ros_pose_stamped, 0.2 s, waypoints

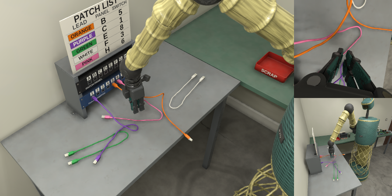R 710 -227 84, -6 -4 -100, -61 79 0, 11. Base. Camera 496 615 1029, 14 -68 -72, -98 -18 -2
pose: {position: {x: 0.7095, y: -0.2267, z: 0.0835}, orientation: {x: 0.323, y: -0.946, z: 0.010, w: 0.036}}
gripper: {position: 0.0114}
base: {forward: 0.0000, left: 0.0000, turn_left: 0.000}

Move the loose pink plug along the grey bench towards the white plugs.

pose: {position: {x: 0.7213, y: -0.2236, z: 0.0848}, orientation: {x: 0.467, y: -0.883, z: 0.020, w: 0.037}}
gripper: {position: 0.0109}
